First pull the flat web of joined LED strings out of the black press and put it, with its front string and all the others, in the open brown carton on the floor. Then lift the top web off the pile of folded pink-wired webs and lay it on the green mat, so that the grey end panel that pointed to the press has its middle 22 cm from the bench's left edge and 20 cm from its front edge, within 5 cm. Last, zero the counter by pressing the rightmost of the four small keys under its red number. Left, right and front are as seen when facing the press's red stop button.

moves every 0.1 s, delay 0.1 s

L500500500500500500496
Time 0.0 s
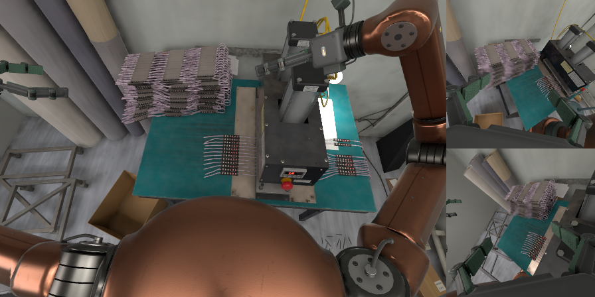C563 R535603364437567540571529563138e630620305 L385614359555563555576491436138e350633261

R506500496 L505503499500501501500
R515500490 L514509499500503502488
R529500481 L527519498499505503500
R541500474 L539527497498507504487
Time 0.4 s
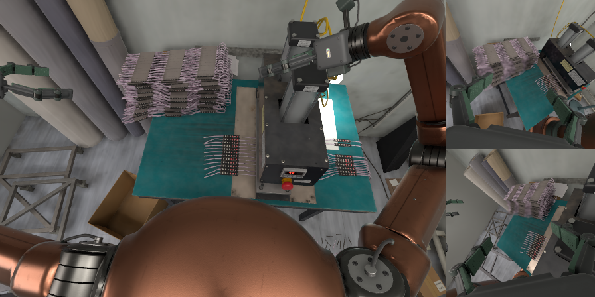C563 R538603362437567540572529563138e632620303 L388616359555564554575492434127e350634261

R549500469 L549534496498509505500
R552500466 L555538495498511506485
R554500466e528509452 L557541495498511507500
R554500466e524511453 L557541495498512507484
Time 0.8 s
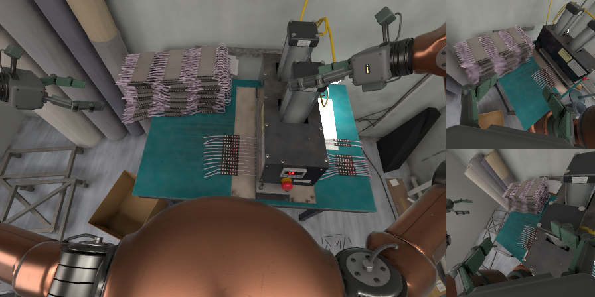C563 R556603351437566541572529563138e642622289 L405628358556569546567495426110e351637262

R554500466e521512453 L558541496498512507500
R554500465e517512456 L558541496497512506485e509510523
R554500465e513513459 L558542496497511506500
R554500465e510515462 L558542495498511506486
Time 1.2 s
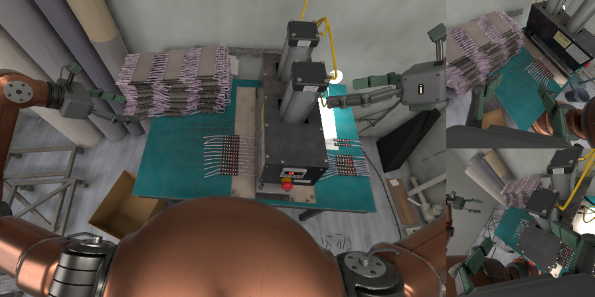C563 R575603338437566541572529563138e651627272 L426644357555575536556498417090e353640268

R554501465e510510458 L558541495498512507500
R554503465500500499483e510507452 L558541495498512507485
R552507465501500499500e509507445 L557541496498512507500
R550514465503501499466e506510439 L557541496498511506488
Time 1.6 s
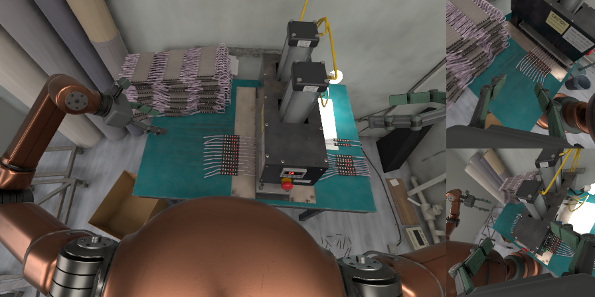C563 R595604326437566541572529564137e654632256 L447659355553581526544500410072e358644280

R543519467505502498500e501519444 L556540497498511506500
R536524470506502498460e497523448 L556540497498511507493
R528526475507502498467e492529457 L555539499498512507500
R522527479507503498460e490527457 L553538500499512507497
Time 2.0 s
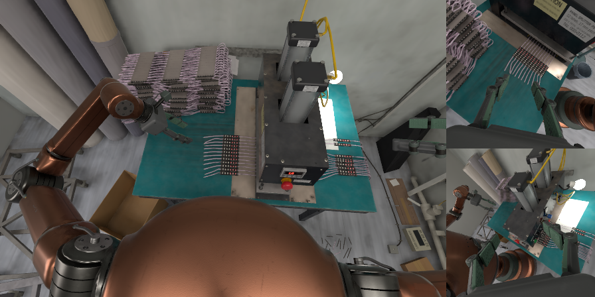C563 R610610314439564547573523564105e655639236 L468674354549586516531500405059e369650295

R517526482507503498468e488527462 L552537501499512507500
R514526483507503498460 L551536501499512507500
R512526485507502498468e484529472 L550535502499512507500
R512527486507502498460e482527467 L549535503500513507500
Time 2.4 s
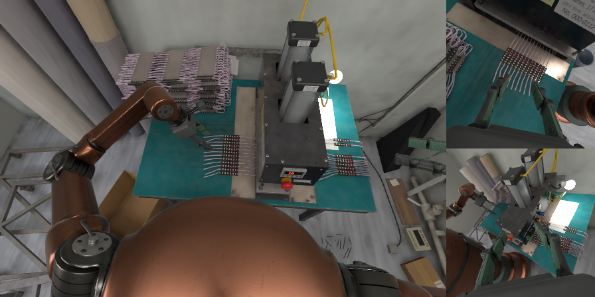C563 R616620308442560555576515563068e651650222 L487688355542590507516500401057e385656309

R512527485507502498468e480525466 L548535503500512507500
R511526484507503498460 L547533503500512507497
R511526485507503498500 L541529502500510506497
R511526486507502498463 L532523502500508505500
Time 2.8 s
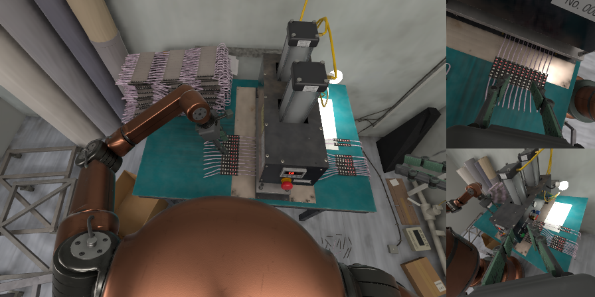C563 R621630302446556563579508561032e644660210 L505701356534594500500500400055e403660320

R511525486507502499500 L520514501500505503500
R510523486507502499500
R507517490505502499500 L502501500
hold
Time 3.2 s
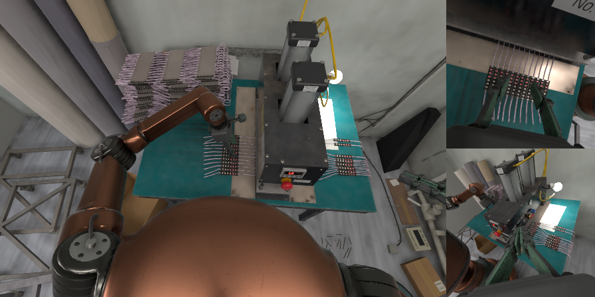C563 R624638298448551568580502560001e633672204 L512706357530595497493499400054e414660324

hold
hold
hold
L501501500
L508507499
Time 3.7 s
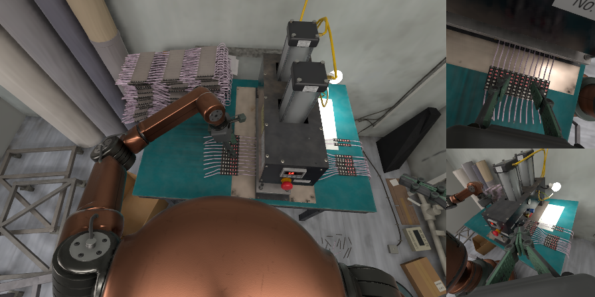C563 R625641297449550570581500559000e631674203 L512706357531595498494500400054e414660324

L515514499
R500500499 L523520498e521512499
L526522498
L522522498
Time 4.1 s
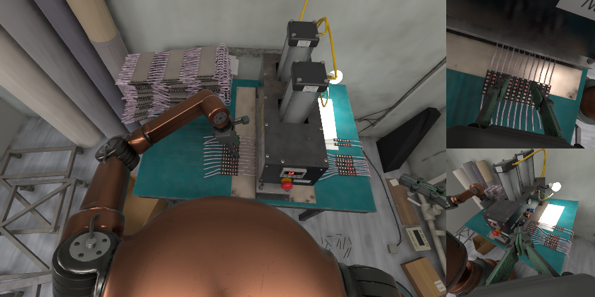C563 R625640297449550570581500559000e631674202 L516710356531595498494499400054e418662324

L515519499
L508516500
L502514500
L500509500
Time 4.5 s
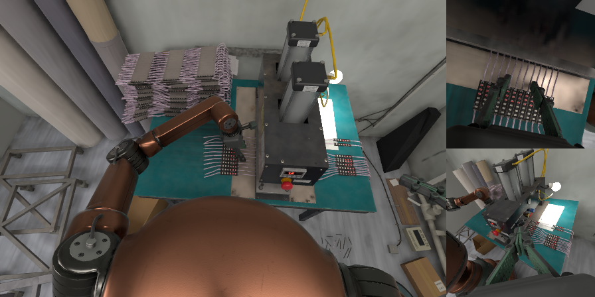C563 R625641297449550570581500559000e631674202 L523717356531595497494499400054e423665323

hold
hold
hold
L493506501
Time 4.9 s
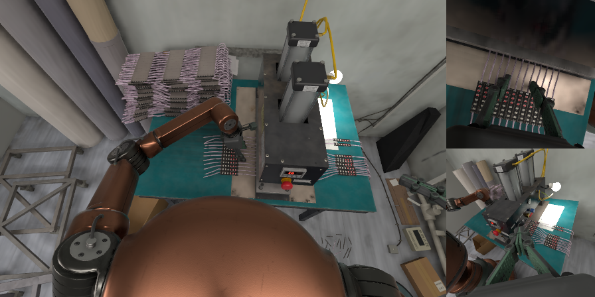C563 R625641297449550570581500559000e631674203 L523718356531595497494499400055e424666323

L486506502
L478506502
L472506502
L469506502
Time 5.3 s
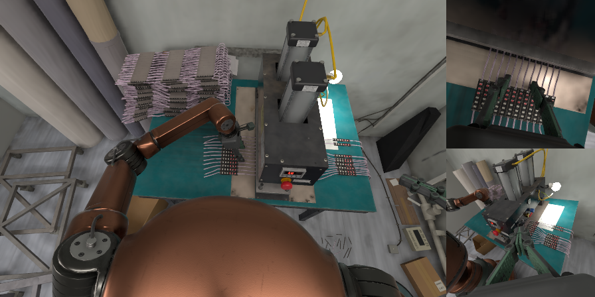C563 R625641297449550570581500559000e630674203 L521718356532595498493500400054e420666322

L463506503
L455507504
L456507504
L460507505e477499491
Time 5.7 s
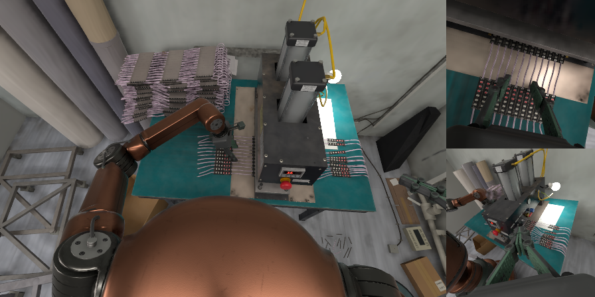C563 R625641297448550570581500559000e630674203 L513718357535594498493500400055e412666320

R499499500 L455507505
R494497500 L456508505
hold
hold
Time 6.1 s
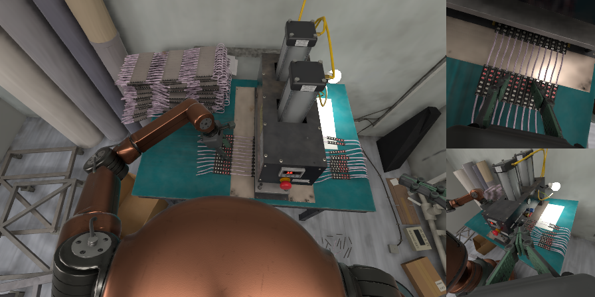C563 R625641297448550570580500559000e631674203 L504718358535594498493501400057e406667317

R505502499 L499506499
R502500498 L500506499
hold
R499499500 L500505499
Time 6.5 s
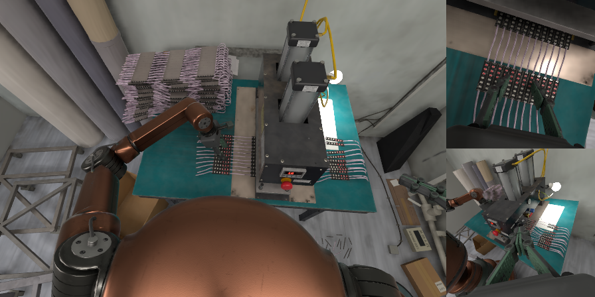C563 R625641297449550570581500559000e631674203 L502718358531595498494500400056e405665317

L503499499
L507492499
L516489498
L524490498
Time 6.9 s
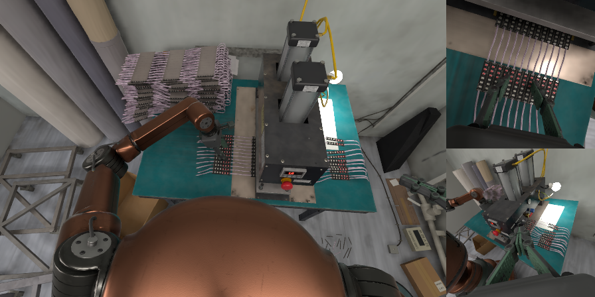C563 R625640296449550570581500559000e631674202 L503718357530595498494500400056e407665318

L530496497
L530501498
R500500500 L523506498
L513509499
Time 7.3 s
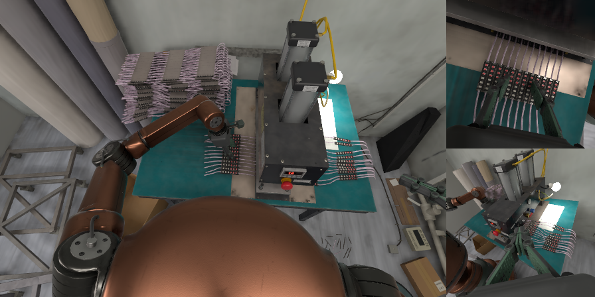C563 R625640297449550570581500559000e631674202 L512716357531595498494500400056e414664321

L505511500
L502510500
L500509500
hold
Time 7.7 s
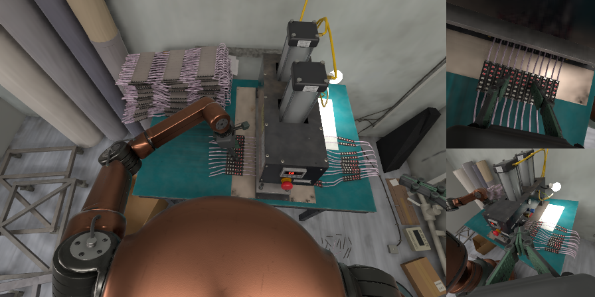C563 R625640297449550570581500559000e631674203 L516718357531595498494500400056e417665322

hold
L492507500500500500492
L484505501
L473505501
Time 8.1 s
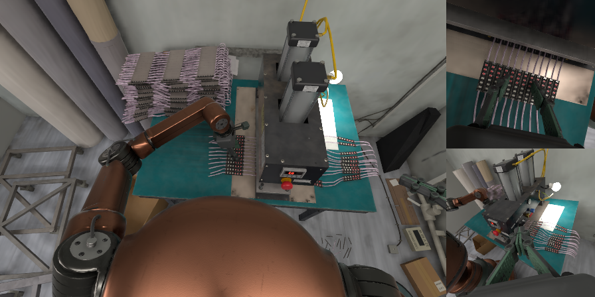C563 R625641297449550570581500559000e631674203 L516718357531595498494500400056e417665322

L466506502
L460506501e473501488
L460506502e473501487
L458506502
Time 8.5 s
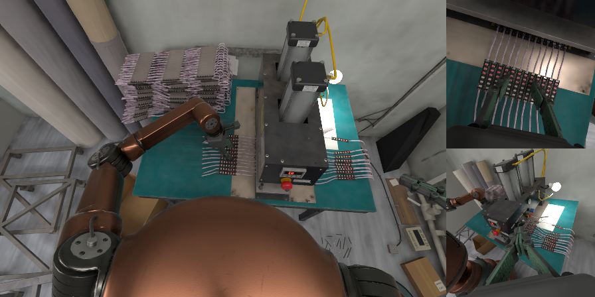C563 R625641297449550570581500559000e631674203 L508718357532595498494500400056e409665319

L454506503
L450505503
L449505503
L453505502
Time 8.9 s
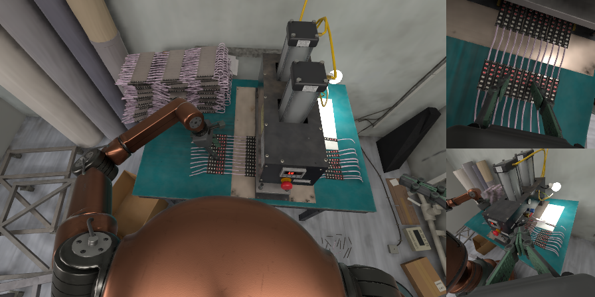C563 R625641297449550570581500559000e631674203 L494718358532595498494500400056e397664313

L461505502
L472506501
L484506501500500502504
L492506500
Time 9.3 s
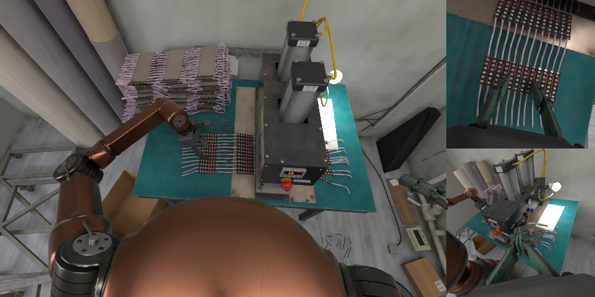C563 R625641297449550570581500559000e631674203 L480718359532595498494500400055e389662309

hold
hold
hold
hold
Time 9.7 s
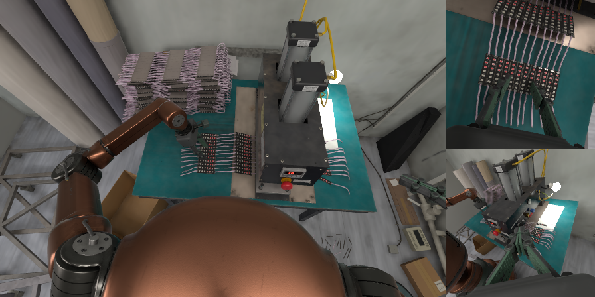C563 R625641297449550570581500559000e631674203 L479718359532595498494500400053e388661309

hold
L497503500500500501510
L499501500500500501507
L500501500
L501499500
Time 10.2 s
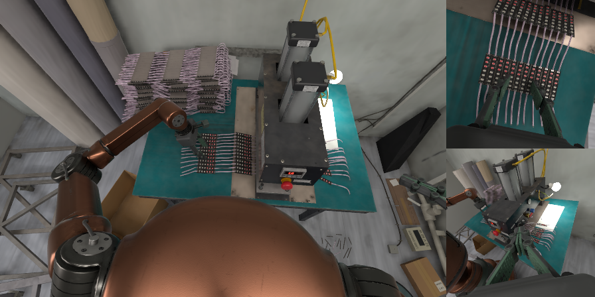C563 R625640297449550570581500559000e631674202 L479718359531595498494500400057e388661308

L502491500
L505484500
L513484499
L523490498
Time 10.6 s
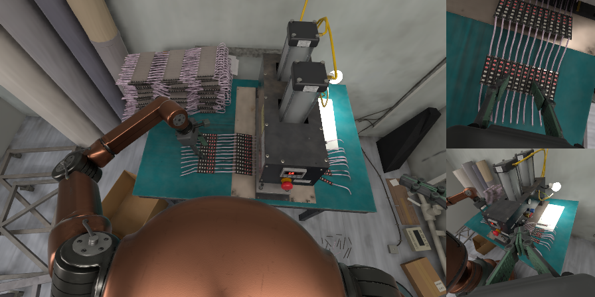C563 R625640297449550570581500559000e631674202 L480716359531595498494500400060e389660310

L532497497e525507513
L535501498
L533504498
L527503499
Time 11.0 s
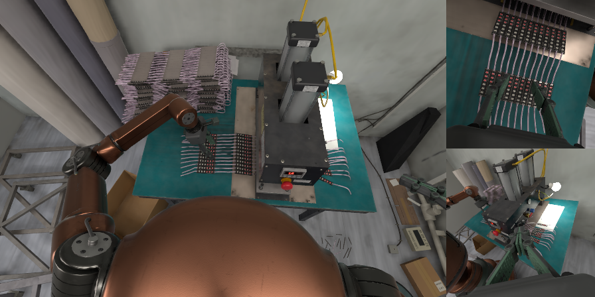C563 R625640297449550570581500559000e631674202 L490713358531595498494500400060e396662314

L517502499
hold
L501500500500500500500
hold
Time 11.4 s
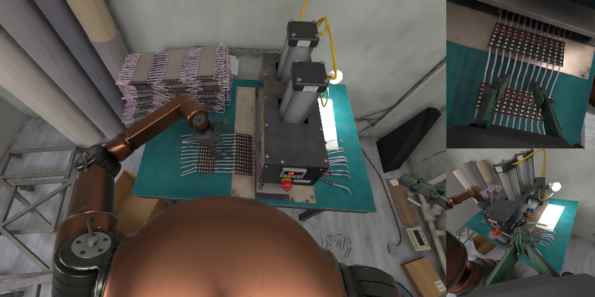C563 R625641297449550570581500559000e631674202 L497714358531595498494500400060e402663317

hold
L500506500500500500497
L500512501
L499515500
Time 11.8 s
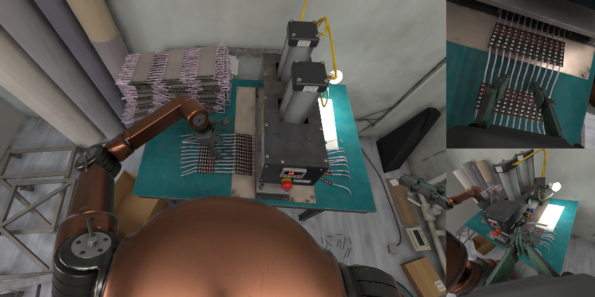C563 R625640297449550570581500559000e631674202 L497715358531595498494500400060e402663317

L499513500
L497508500
L494506500
L488506501
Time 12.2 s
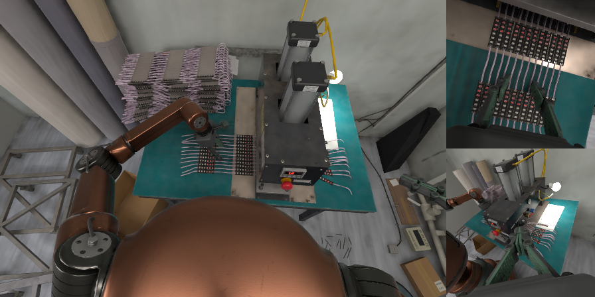C563 R625640297449550570581500559000e631674203 L497719358531595498494500400057e402664316

L482506501
L478506502
L478506502
L483506501
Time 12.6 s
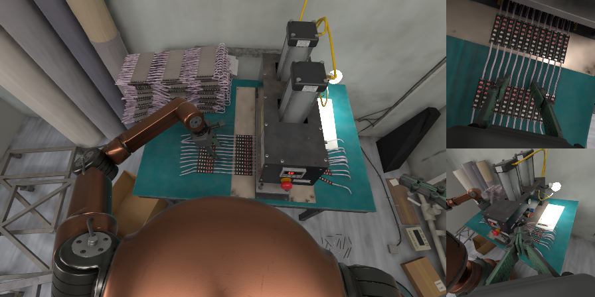C563 R625641297449550570581500559000e631674203 L493719359532595498494500400057e399664314

hold
hold
hold
hold
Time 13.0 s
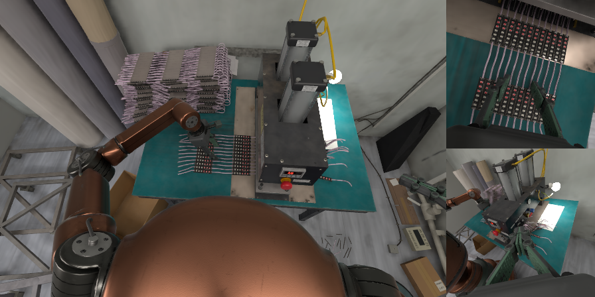C563 R625641297449550570581500559000e630674203 L491719359533594498493500400057e396664313

hold
hold
hold
R499500500
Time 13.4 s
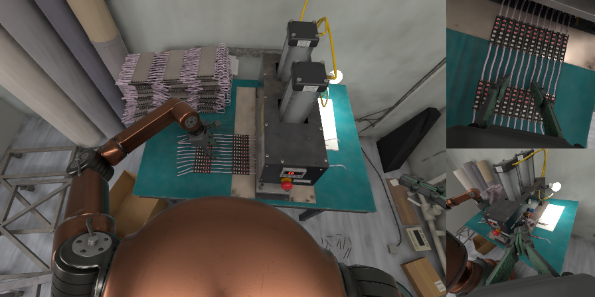C563 R625641297449550570581500559000e631674203 L490719359532595498494500400057e396664313

L495506500
hold
hold
hold
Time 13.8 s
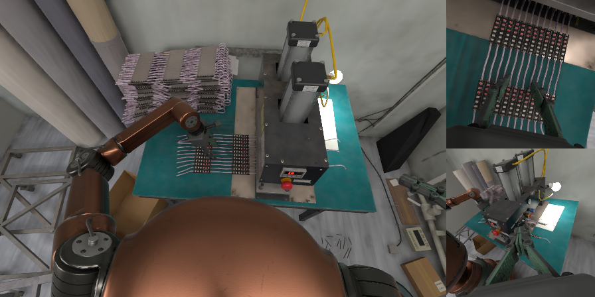C563 R625641297449550570581500559000e631674203 L490719359532595498494500400057e396663313

hold
hold
hold
hold
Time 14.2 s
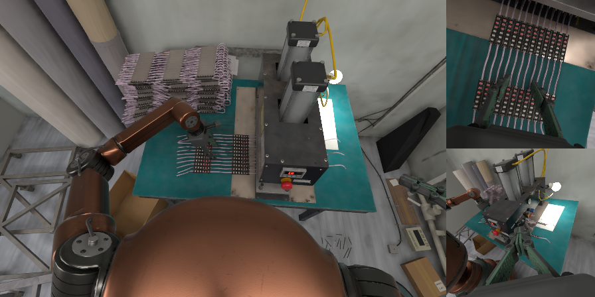C563 R625641297449550570581500559000e631674203 L490719359532595498494500400057e396663313

hold
hold
hold
L490506501
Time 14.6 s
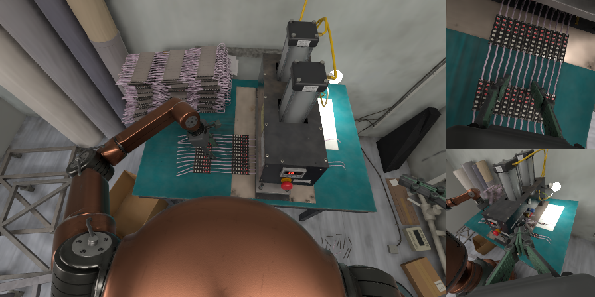C563 R625641297449550570581500559000e631674203 L490719359532595498494500400057e396663313

L485506501
L480506501
R499499500 L480506501
L480506501
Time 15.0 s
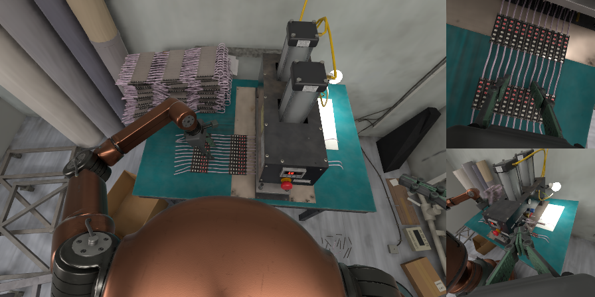C563 R625641297449550570581500559000e631674203 L488719359532595498494500400057e394663312

L482507501
L486507501
hold
R499500501
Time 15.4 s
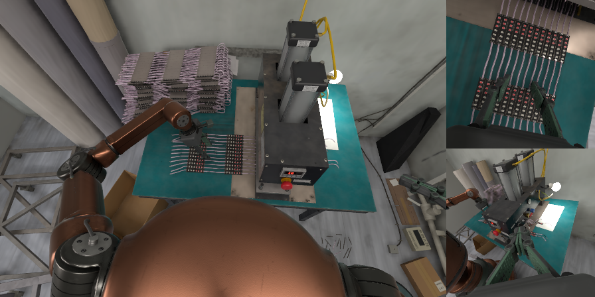C563 R625641297449550570581500559000e631674203 L483719360532595498494500400057e391662310

hold
hold
L493506500
L485506501
L476506501
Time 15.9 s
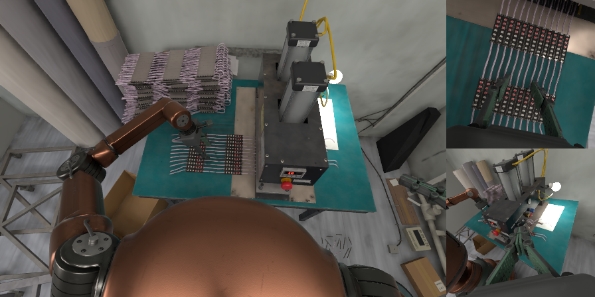C563 R625641297449550570581500559000e631674203 L482719360532595498494500400057e391662310

L468506502e483499487
L463506502
L461506502
L462506502
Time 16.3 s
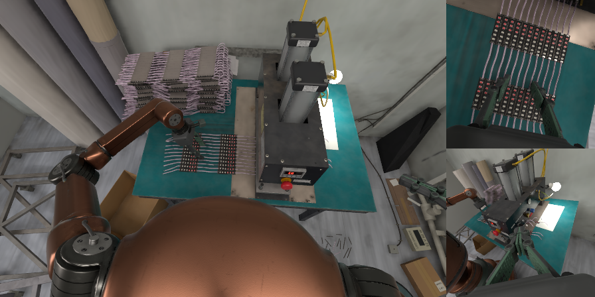C563 R625641297449550570581500559000e631674203 L474718360532595498494500400057e386661307

L464506502
L467506502
L477506501
hold
